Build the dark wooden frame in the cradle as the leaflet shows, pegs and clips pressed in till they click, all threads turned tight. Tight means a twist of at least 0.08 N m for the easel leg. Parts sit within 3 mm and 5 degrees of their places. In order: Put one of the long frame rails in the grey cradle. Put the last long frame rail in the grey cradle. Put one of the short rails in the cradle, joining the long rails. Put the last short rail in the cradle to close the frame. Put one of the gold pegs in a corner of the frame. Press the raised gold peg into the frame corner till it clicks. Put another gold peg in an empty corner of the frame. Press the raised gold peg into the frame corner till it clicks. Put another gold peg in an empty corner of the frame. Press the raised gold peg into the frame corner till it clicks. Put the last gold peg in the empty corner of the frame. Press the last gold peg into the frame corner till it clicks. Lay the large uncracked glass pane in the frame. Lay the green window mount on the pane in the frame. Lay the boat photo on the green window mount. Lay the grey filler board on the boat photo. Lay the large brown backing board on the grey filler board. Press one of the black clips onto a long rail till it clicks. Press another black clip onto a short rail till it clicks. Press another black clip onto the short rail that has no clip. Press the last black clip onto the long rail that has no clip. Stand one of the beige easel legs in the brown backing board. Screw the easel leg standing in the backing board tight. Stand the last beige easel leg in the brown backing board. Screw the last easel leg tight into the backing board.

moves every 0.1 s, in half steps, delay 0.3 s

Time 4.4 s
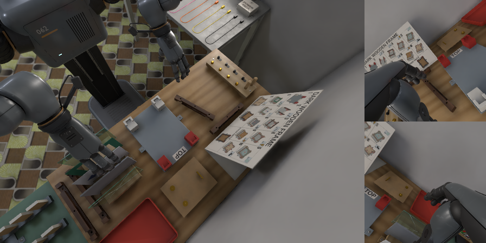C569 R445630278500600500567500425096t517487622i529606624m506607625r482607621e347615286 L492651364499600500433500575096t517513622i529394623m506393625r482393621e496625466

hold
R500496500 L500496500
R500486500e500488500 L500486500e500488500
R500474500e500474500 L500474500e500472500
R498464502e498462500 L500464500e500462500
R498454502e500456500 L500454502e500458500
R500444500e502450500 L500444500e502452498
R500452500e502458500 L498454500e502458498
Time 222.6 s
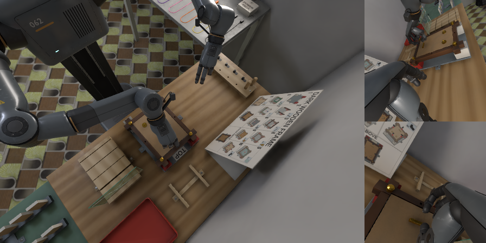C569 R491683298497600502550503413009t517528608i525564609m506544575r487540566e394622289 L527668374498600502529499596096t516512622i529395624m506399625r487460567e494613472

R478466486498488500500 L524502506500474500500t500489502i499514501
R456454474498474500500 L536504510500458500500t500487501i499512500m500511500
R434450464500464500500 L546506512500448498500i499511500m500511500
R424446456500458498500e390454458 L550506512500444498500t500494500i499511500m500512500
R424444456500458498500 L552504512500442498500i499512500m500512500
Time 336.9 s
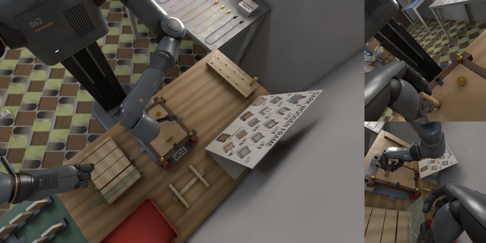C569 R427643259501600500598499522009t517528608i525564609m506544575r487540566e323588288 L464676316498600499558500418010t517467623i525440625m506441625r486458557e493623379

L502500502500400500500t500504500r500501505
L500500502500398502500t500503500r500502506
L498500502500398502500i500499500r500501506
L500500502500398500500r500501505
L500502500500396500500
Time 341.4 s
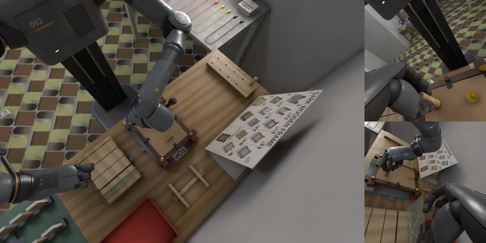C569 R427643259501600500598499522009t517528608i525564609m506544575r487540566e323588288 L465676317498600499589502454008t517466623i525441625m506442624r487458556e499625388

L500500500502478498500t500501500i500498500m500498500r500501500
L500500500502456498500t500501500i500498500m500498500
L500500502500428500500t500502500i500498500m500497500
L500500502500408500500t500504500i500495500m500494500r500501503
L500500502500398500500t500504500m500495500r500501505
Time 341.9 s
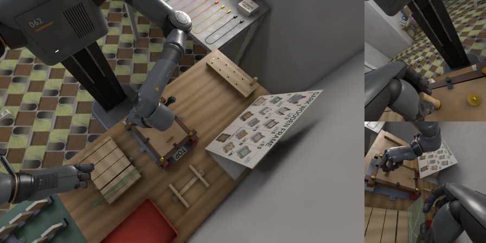C569 R427643259501600500598499522009t517528608i525564609m506544575r487540566e323588288 L464676317499600500592501462012t517468623i525439625m506440625r487458556e500625389

L500500502500398500500t500502500i500497500m500497500r500501508
L498500502498398500500
L498500502498398500500r500500505
L496500502498400502500
L496500500500400502500
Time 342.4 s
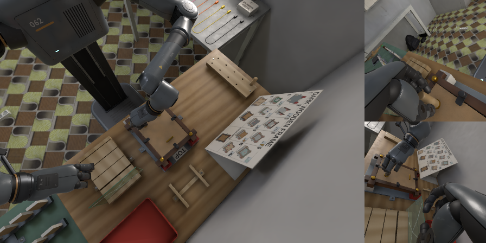C569 R427643259501600500597499522009t517528608i525564609m506544575r487540566e323588288 L465676317500600502590499543022t517472623i525434625m506434625r487460561e506628409

L496500500500400500500
L496500500500398500500
L496500498498398498500
L498500498500398498500
L498500498500396498500
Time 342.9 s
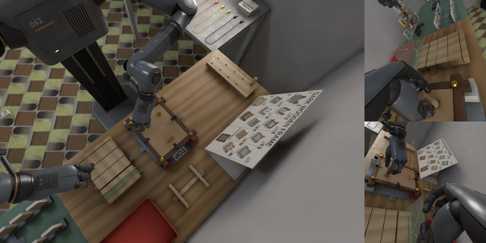C569 R427643259501600500598499522009t517528608i525564609m506544575r487540566e323588288 L464676317498600503517498599022t517472623i525434625m506434625r487460566e506634421

L500500498500398498500
L498500500500424498500
L498500500502466498500
hold
hold
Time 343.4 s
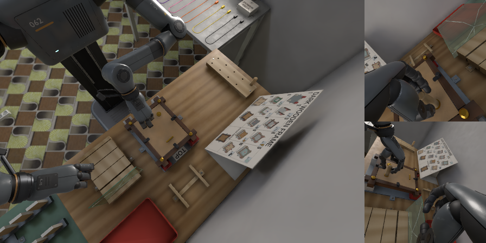C569 R427643259501600500598499522009t517528608i525564609m506544575r487540566e323588288 L464676316496600500428497570022t517472623i525434625m506434625r487460566e494650409

Li500501500m500501500
Lt500496500i499506500m500505500
L500500500500504498500
L500500500500508498500t500496500i499506500m500505500
L502500500500512498500t500496500i500501500m500506500
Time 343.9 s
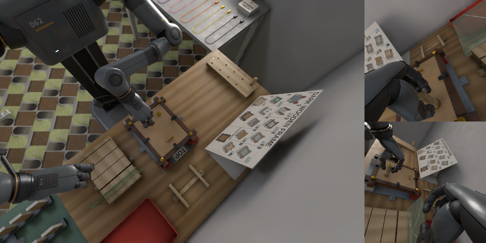C569 R427643259501600500598499522009t517528608i525564609m506544575r487540566e323588288 L464676317497600500419497558022t517472623i525434625m506434625r487460566e491652405

L500500500500520498500t500496500
L500500502500530498500t500499499i500503499m500501499
L500500502500550500500t501489497i499508498m500505497r500500499
L502502502500574500500t501482493i499511496m500508495r500500497
L502500502500590500500t502479493i499512496m500509496
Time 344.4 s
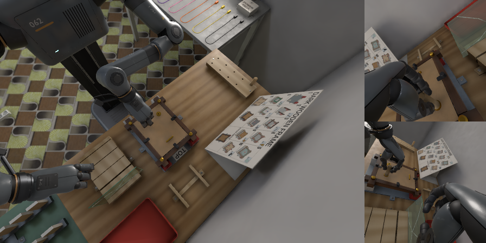C569 R427643259501600500598499522009t517528608i525564609m506544575r487540566e323588288 L464676316499600500425499566012t517468624i525439625m506441626r487460566e493650406

L502500502500594502500t501477491i499513495m500509495r500500497
L502500500500596502500t501476490i499515494m500510495r500500497
L502500500500596500500t500475490i499516494m500511495
L502498500498596500500t498476490m500510495r500500497
L502498500500596502500r500500497
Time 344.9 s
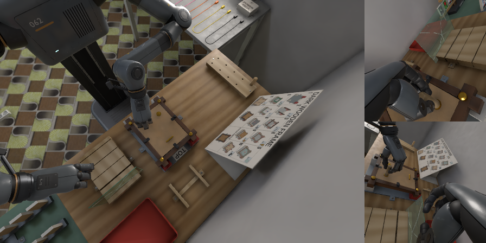C569 R427643259501600500597499522009t517528608i525564609m506544575r487540566e323588288 L464676317499600501484499599008t519466623i525440625m506443624r487460563e502641420

L500498500500596500500t495477490i499518493
L500498500500596500500t493478490i498520492m500507496r500499498
L498498500500596500500
L498498500500598500500t492479491m500503498r500499498
L496496500500598500500
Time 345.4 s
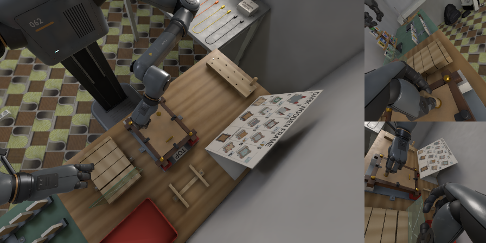C569 R427643259501600500598499522009t517528608i525564609m506544575r487540566e323588288 L464676317500600500567500574005t524463622i525438626m506447623r487460559e508627418

L498498502500468500500i498523491m500499500r500499499
hold
L500498510498466500500t505480492i498524491m500505498r500499500
Lt508480493m500507497
hold
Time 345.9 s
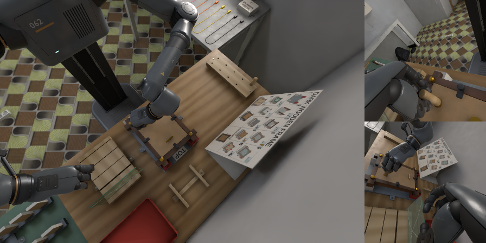C569 R426643258501600500598499522009t517528608i525564609m506544575r487540566e323588288 L464677315500600500596500529002t512462621i525437626m506450620r487458557e506626406

L500500502500506500500t510470486i498527488m500510494
L502498504500518500500t511467484i498527488m500510494
L502500502500526500500t511466482i498529487m500511493
L502500500500530498500t512466483
L500500502500532498500
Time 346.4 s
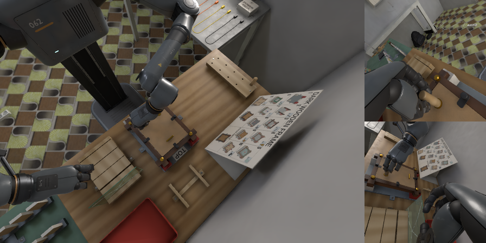C569 R426643259501600500598499522009t517528608i525564609m506544575r487540566e323588288 L464676316499600500591501541001t511463622i525439626m506451621r486457557e507626410

L500500502500532498500t510470486i498529488m500508496
L500500502500528500500t510467483i497531486m500509495
L500500504500520500500
L500500502500490500500t509465482i497533485m500510494
hold
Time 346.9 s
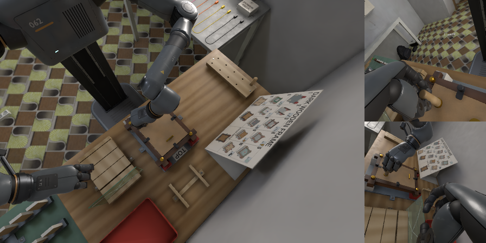C569 R427643259501600500598499522009t517528608i525564609m506544575r487540566e323588288 L465676316499600499599501514001t514462622i525437626m506453620r486457557e505626403

hold
hold
hold
Lt505481493i499517494m500504497
Lt499500500i500500501m500500501
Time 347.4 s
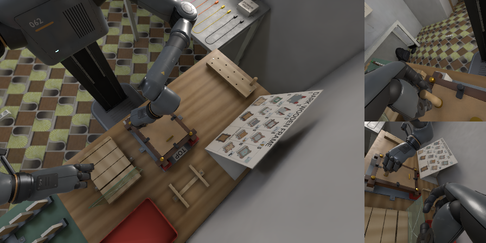C569 R427643259501600500598499522009t517528608i525564609m506544575r487540566e323588288 L464676316499600499599501514000t514463622i525438627m506455620r486457557e505626402

Lt500501500i500499500m500499500
Lt500501500i500499500m500498500
Lt500501500i500499499m500498500
L500500502t500502499i500498499m500497500
Lt501508500i501495498m500484502r500501504
Lt502507500i501495497m500478503r500501505
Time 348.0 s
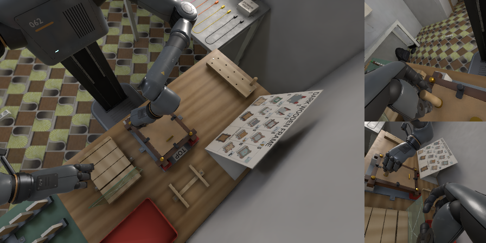C569 R427643259501600500598499522009t517528608i525564609m506544575r487540566e323588288 L465676316499600499599501514004t514465623i525435627m506454620r486457557e505626402

Li500498499m500477504r500501505
Lt502502501i500501500m500488503r500501505
Lm500499502r500501505
Li500502500m500504501r500501504
hold
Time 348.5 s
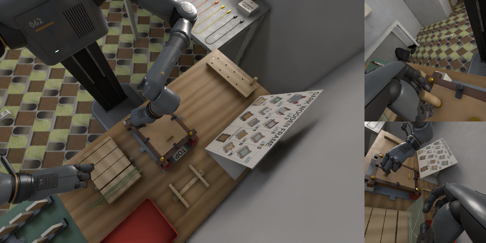C569 R427643259501600500597499522009t517528608i525564609m506544575r487540566e323588288 L465676316499600499599501514024t516472623i526430624m506433623r487458561e505626403

Li500501500
hold
L500498500500498500500t500499500i500502500m500502500
L500498500500496500500
L500500500502488500500
L500500500502474500500
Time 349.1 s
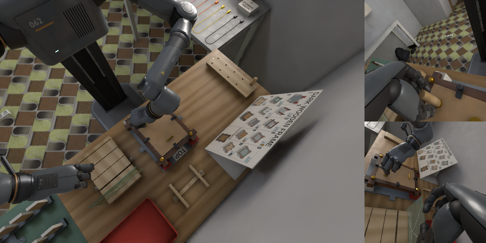C569 R427643259501600500598499522009t517528608i525564609m506544575r487540566e323588288 L465676316499600499599501514024t517473624i525433625m506433625r487460566e505626403

L500500500500452500500
L500500500500426500500
L500500502500408500500
L498500504500404500500
L496500502500404502500
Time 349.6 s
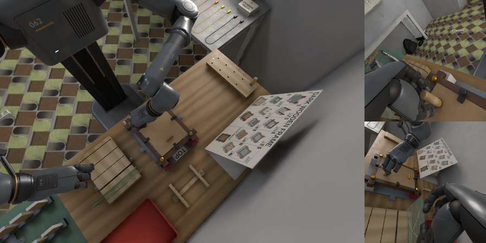C569 R427643259501600500598499522009t517528608i525564609m506544575r487540566e323588288 L464676316500600500594500535021t517472624i525435625m506435625r487460566e506626407

L496500500500404502500
L496500500498404500500
L496500500500404500500
L498500500500402500500
L500500500500402498500
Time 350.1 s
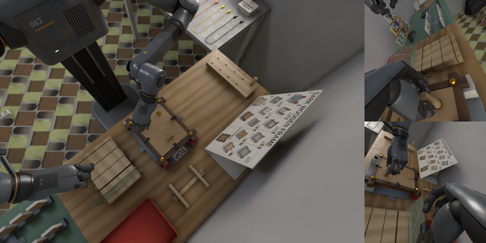C569 R427643259501600500597499522009t517528608i525564609m506544575r487540566e323588288 L464676316498600502532499595021t517472624i525435625m506435625r487460566e507630421

L500500498500424498500
L498500498500462498500
hold
L502500502
hold
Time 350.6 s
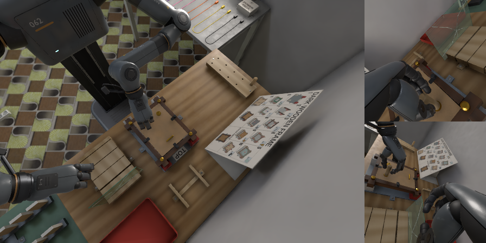C569 R427643259501600500598499522009t517528608i525564609m506544575r487540566e323588288 L464676316497600500450498586021t517472624i525435625m506435625r487460566e499644414

L500500502500502500500t500495500i499506500m500506500
L500500502500504498500
L500502504500508498500t500495500i499506500m500506500
L500500504500512498500t500501500i499506500m500506500
L500500504500518498500t500499499i500502499m500501499
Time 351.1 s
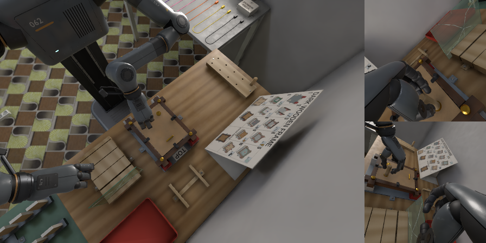C569 R427643259501600500598499522009t517528608i525564609m506544575r487540566e323588288 L464676316498600500446498584019t517471624i525436625m506436625r487460566e499645413

L500502502500528500500t501488496i499507497m500505497r500500499
L500502502500548500500t502477492i499511495m500509495r500500497
L500500502500572500500t503471489i499516494m500512494
L502500500500590500500r500500497
L502500498500594500500t501474489r500500497
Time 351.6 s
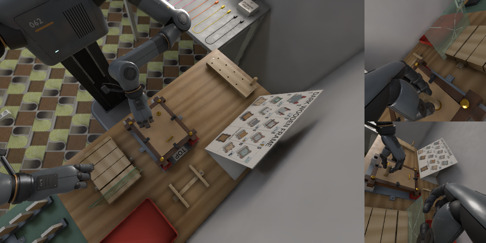C569 R427643259501600500598499522009t517528608i525564609m506544575r487540566e323588288 L464676317499600500460499592011t517468623i525440625m506442624r487460566e501643416

L502500498500594500500t498475489i499518493
L504498498500594500500t495476490m500508496r500500497
L502498496500594500500i498520492r500500497
L502498496500596500500t492478491i498521492m500505497
L500496496500584500500t490479491i498522491m500503498r500499498
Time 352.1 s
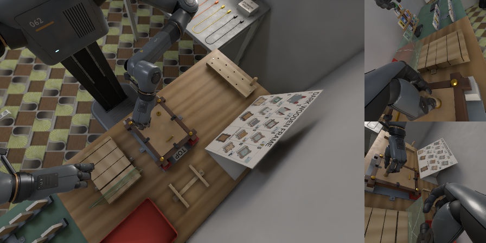C569 R427643259501600500597499522009t517528608i525564609m506544575r487540566e323588288 L464676317500600500537500593005t524464623i525438626m506446623r487460561e508629421

L498496498500558500500
L498496498500540500500t488481491i498524490m500500499r500499499
L498500502500484500500
Lt485482491m500499500r500499499
L498498504i498523491m500499500
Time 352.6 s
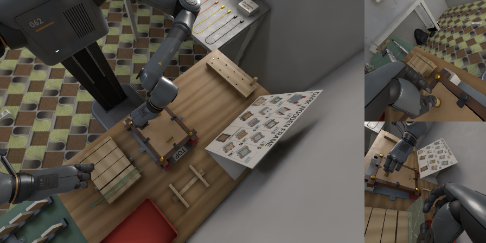C569 R427643259501600500598500522009t517528608i525564609m506544575r487540566e323588288 L465677316500600499590501543000t527460622i525437626m506451621r487459558e508623410

Lt495480491i498521493r500499499
Lt504482493i498524490
L500498500500508498500t507475488i498527488m500509494
L500498500500520498500t507476490i498526489m500508495
L500500500500530500500t507483493i498522491m500505497
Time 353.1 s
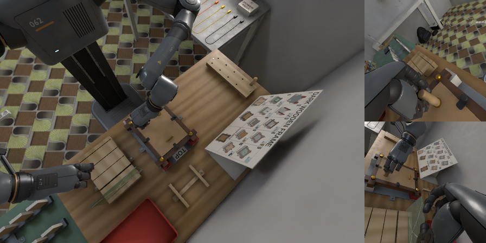C569 R427643259501600500598499522009t517528608i525564609m506544575r487540566e323588288 L465677317499600499587501550001t509460621i525437626m506449621r486458557e508624412

L502500502500532500500t507479491i498524489m500506496
L502500502500532498500t507482493i498522491m500504498
L502500502500532498500
L502500502500532500500t507478491i498524490m500505497
L502500504500532500500t507474488i498526488m500507495
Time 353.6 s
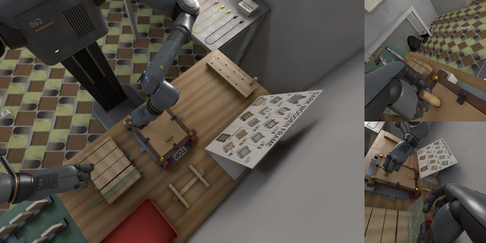C569 R427643259501600500598499522009t517528608i525564609m506544575r487540566e323588288 L465676316499600499595501532001t511461621i525437625m506450621r486457556e507624407

L502500504500532498500t507470485i498528487m500508494
L502500504502532498500i498529487m500508495
L504500506502528498500t509470485i498530486m500509495
L506500508500520498500
R504498504 L508500510502512498500e500490492
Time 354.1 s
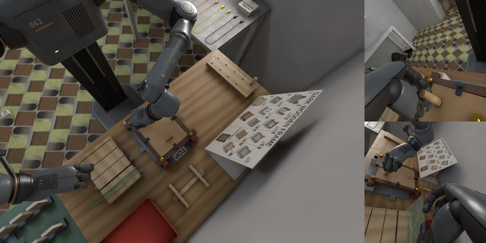C569 R426643259501600500598499522009t517528608i525564609m506544575r487540566e323588288 L464676316499600498600501503000t512461621i525438625m506451620r486457556e505624400

L508500510502510498500
L508502510502512498500t510469485i498530486m500510494
L508502510502512498500
L508502510500516498500
L510502510500524500500
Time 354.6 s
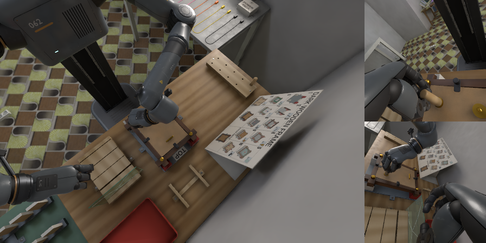C569 R426643259501600500598499522009t517528608i525564609m506544575r487540566e323588288 L464676315499600498599501486000t512461621i525439625m506451620r486457556e503623395

L502500504500494500500
Lt510468484i498532485m500510494
hold
hold
L506500506t509465481i498525489m500511494
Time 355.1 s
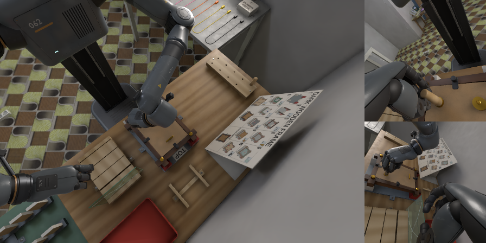C569 R426643259501600500598499522009t517528608i525564609m506544575r487540566e323588288 L464676315498600498597501477000t513461622i525439625m506452620r486457556e502623393

R500498502 L502500502500500500500
Li498525489
L504498504
hold
Lt509469483i498522490m500514492
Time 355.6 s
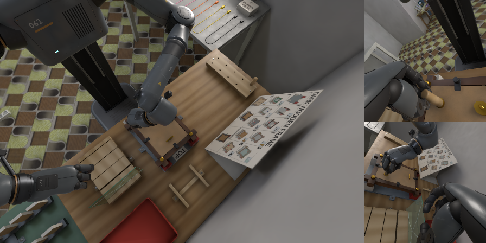C569 R427643259501600500597499522009t517528608i525564609m506544575r487540566e324588288 L463676315498600498598501480000t512459621i525441625m506451621r486457556e502624393

hold
hold
Lt509471482m500514492
Lt508476486i499518492m500510494r500500501
R504498504 Lt506494496i500505497m500498500r500501505
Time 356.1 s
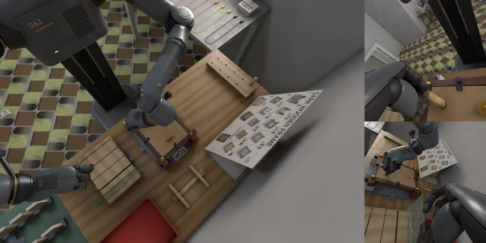C569 R426643259501600500598499522009t517528608i525564609m506544575r487540566e323588288 L463676314497600498598502480000t513456621i524445625m506449622r486457556e502624393

Lt504513502i501492500m500485503
Lt504519502i501489500m500482503r500503507
Lt504522503i501488500m500486503r500502507
Lt504516502i501491500r500501505
R498500500 Lt501505501i500497500m500499500
Lt499498501i500501501
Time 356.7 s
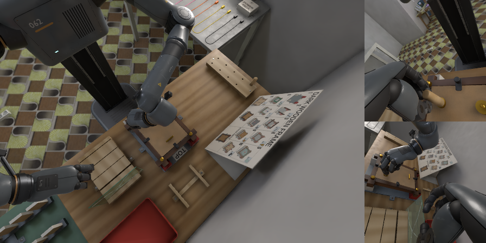C569 R427643259501600500598499522009t517528608i525564609m506544575r487540566e324588288 L463676315498600498598501480017t516469622i525437624m506434625r487460563e502624393

L498500498t499495500i500502500m500501499
R498500500 L498500498m500501500
Li500501500
hold
R502500502 L502500502t499501500m500502499
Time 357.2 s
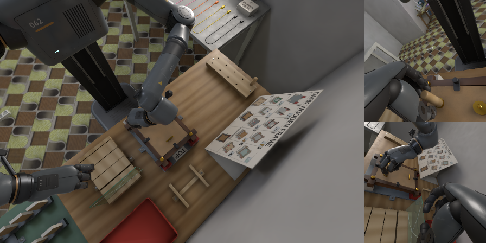C569 R427643259501600500597499522009t517528608i525564609m506544575r487540566e324588288 L464676315498600497598501480026t518475623i525433625m506432625r487460567e503624394

L500500500502498500500
L498500498504494498500t500494499i500504499m500505498r500500499
R500498500 L498498498504486498500t500499501i500501500m500501501r500499500
L498498500504472500500t500495499i500503499m500502499r500500499
L500500502502448500500t501488497i500506498m500505498r500500497
L502500502500424500500t500500501i500499500m500499500r500500501
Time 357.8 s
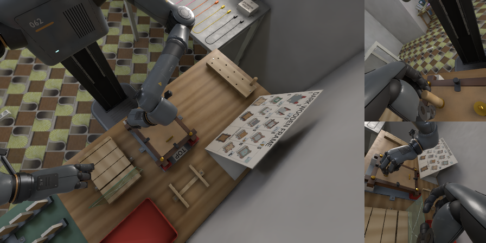C569 R427643259501600500598499522009t517528608i525564609m506544575r487540566e323588288 L463676315499600499598501482023t517474623i525434625m506435624r487460567e502623393

L502500506500408502500t500503501r500500501
L500500508500404502500t500505502
L498500506500402500500t500503501
L498500504498402500500t500501500
L498500504498404500500
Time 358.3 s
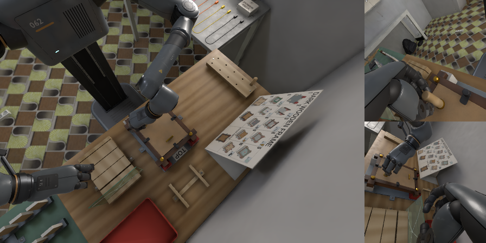C569 R427643259501600500598499522009t517528608i525564609m506544575r487540566e323588288 L464676315499600501593500537018t516471623i525436624m506436624r487460566e507624406

L496500504498404502500t500499499
L496500502500404500500
L498500502500402500500
L500500500498426500500
L500500500498466498500
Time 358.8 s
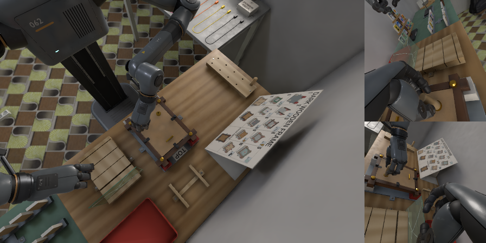C569 R427643259501600500598499522009t517528608i525564609m506544575r487540566e323588288 L463676316498600502528499596021t517473624i525435624m506435624r487460566e508628421

hold
hold
L500500500500502500500t500498500i500502500m500503500
L500500502500504500500t500496500i500504500m500504500
L500500502500506498500m500505500
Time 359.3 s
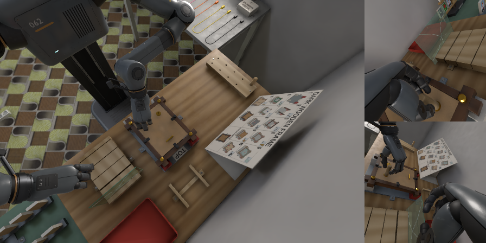C569 R427643259501600500598499522009t517528608i525564609m506544575r487540566e323588288 L463676316498600500476499597021t517472623i525435624m506435624r487460566e504637418

L500500502500510498500t500496500i500504500m500505500
L500500502500514498500t500499500i500504500m500505500
L500500502500524500500t500502500i500504500m500499500
L500500500500538500500t500499500i500500499m500501500
L500502500500562500500t501488497i500504498m500506497r500500499
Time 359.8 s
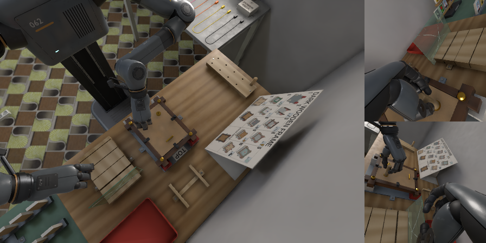C569 R427643259501600500598499522009t517528608i525564609m506544575r487540566e323588288 L463676317498600500481500598013t517469623i525439624m506439625r487460566e504637419

L502500498500584500500t503477492i499509496m500511495r500500497
L504498496500592500500t503473489i499513495m500514493
L504498494500594500500r500500497
L500498494500594500500t499476490i499514495r500500497
L498498494500594500500t496476490m500511495
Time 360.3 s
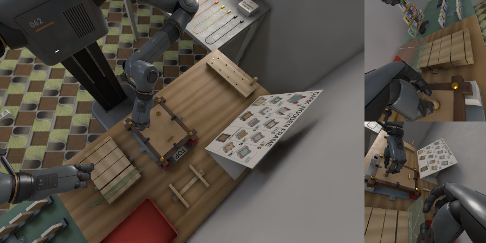C569 R427643259501600500598499522009t517528608i525564609m506544575r487540566e323588288 L463676317499600501528500596009t518466623i525441624m506441624r487460565e508628421

L496498496500596500500t493477490m500509495r500500497
L496496496500590500500
L500500500500484500500t488479491i499517493m500506496r500500497
Lt486481492r500499497
hold
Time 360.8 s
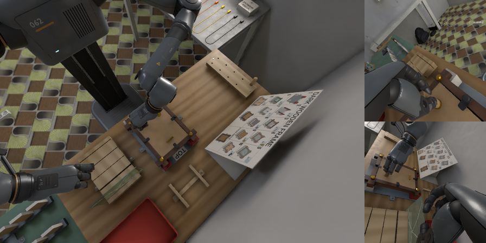C569 R427643259501600500597499522009t517528608i525564609m506544575r487540566e323588288 L464677316500600499592500539003t527463622i525439624m506447623r487460561e508621408

Lt487480491
Lt486479490r500499499
hold
hold
L498498500502514500500t494473487i499519492m500509495r500499500
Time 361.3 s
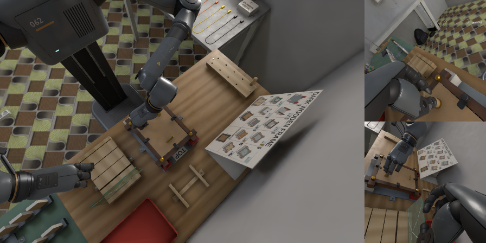C569 R427643260501600500597499522009t517528608i525564609m506544575r487540566e323588288 L464677316500600499589501546004t526463622i525439624m506445623r487459557e508621410

L500498500502526500500t506471486i498522490m500511494
L500498500500530500500t515471486i499517493m500511493
L502498500500532500500t516472487i499517493m500514493
L504498502500532498500
R502498502 L504498504500532498500t514471486i498519492
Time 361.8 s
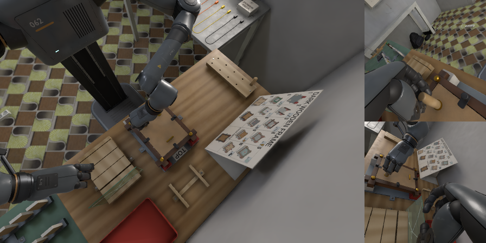C569 R427643259501600500598499522009t517528608i525564609m506544575r487540566e323588288 L464677316499600500593501537000t504458619i524443623m506447622r486457557e508622407

L502500504500532498500t513474488i498519492
L504500504500532498500t513471485i498521491m500516491
L504500504500530498500
L506500504500530498500t512471485i498520491e492490474
L508500506500532498500
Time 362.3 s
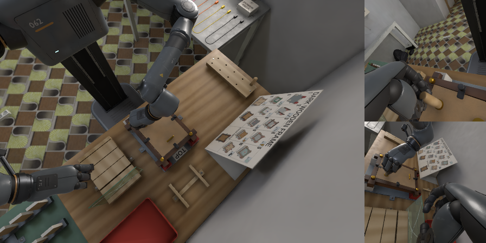C569 R427643259501600500598499522009t517528608i525564609m506544575r487540566e323588288 L464676315499600499600501508000t507457619i524442624m506447623r486457557e505622400

L508500506500532498500m500517490
L508500506500532498500t511472485i498521490
L508500506500530498500
L510500506500518498500t513471485m500518490
L512502504i498520491
